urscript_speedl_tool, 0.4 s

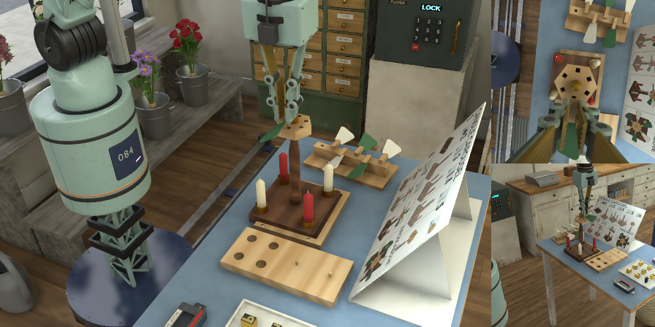R 43 521 912, 2 100 3, 87 0 -49, 11. Camera 1666, -4 58 81, 100 7 0

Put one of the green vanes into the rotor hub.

speedl(in_tool([-0.001, -0.001, 0.013, 0.00, 0.00, 0.00]), a=5)
rq_move(255)
